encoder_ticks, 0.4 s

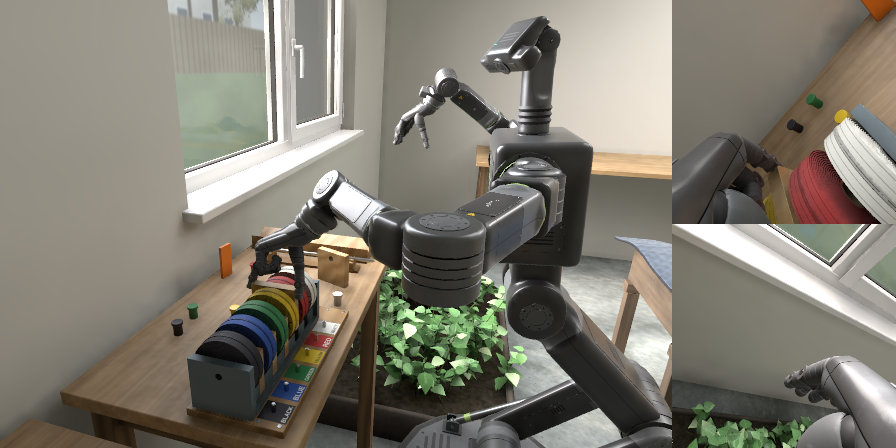R joints 116 97 -73 122 -99 99 -136, 330 -469 305, 0 0 -100, 91 -42 0, 96, tips 15 -12 123, 21 106 124, 4 106 125, -13 107 122, -28 104 102. L joints 90 70 -87 123 47 -76 53, 477 326 135, 6 24 -97, -100 1 -6, 60, tips 15 4 125, 15 -97 126, 7 -45 63, -11 -43 57, -20 -38 54. Torso joints 253. Base. Camera 147 1033 534, 27 -91 -33, -96 -29 1
3367,3157,1221,3442,918,3179,502,96,15,-12,123,21,106,124,4,106,125,-13,107,122,-28,104,102,3072,2843,1057,3447,2586,1183,2656,60,15,4,125,15,-97,126,7,-45,63,-11,-43,57,-20,-38,54,253,0,0,2048

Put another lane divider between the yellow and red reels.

3367,3157,1220,3442,918,3178,502,96,15,-12,123,21,106,124,4,106,125,-13,107,122,-28,104,102,3062,2841,1053,3450,2567,1186,2666,45,16,-23,126,16,-70,128,7,-45,64,-11,-43,56,-19,-38,55,253,0,0,2048
